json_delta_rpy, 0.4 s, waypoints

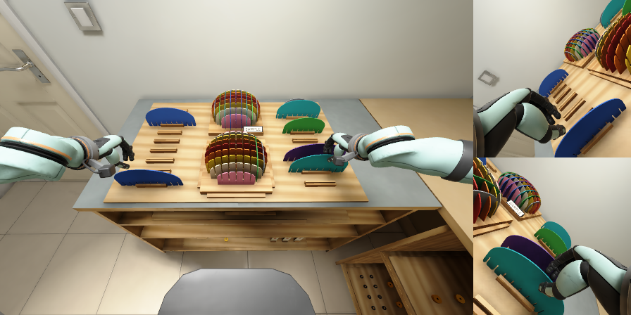R 479 -289 953, 12 1 -99, 99 0 12, 16, tips 13 25 105, 18 54 105, 3 53 106. L 418 293 1003, 12 0 -99, -99 0 -12, 9, tips 13 -24 105, 19 -46 104, 4 -45 101. Base. Head 0 45. Camera 135 0 1370, 62 0 -78, 0 -100 0

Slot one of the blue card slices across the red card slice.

{"right": {"position": {"x": -1.0, "y": -0.1, "z": -5.5}, "rotation": {"roll": -0.5, "pitch": -0.1, "yaw": 0.5}, "thumb": {"thumb_x": 0.2, "thumb_y": -0.1, "thumb_z": 0.0}, "index": {"index_x": 0.0, "index_y": 0.4, "index_z": 0.7}, "middle": {"middle_x": 0.0, "middle_y": 0.1, "middle_z": 0.0}}, "left": {"position": {"x": -0.4, "y": 0.4, "z": 0.1}, "grip": 0.09, "thumb": {"thumb_x": 0.4, "thumb_y": -1.1, "thumb_z": -0.6}, "index": {"index_x": -0.1, "index_y": 0.5, "index_z": -0.4}, "middle": {"middle_x": 0.0, "middle_y": -0.2, "middle_z": -0.7}}, "base": {"forward": -0.1, "left": -0.1, "turn_left": 0.0}, "head": {"pan": -0.1, "tilt": -0.1}}
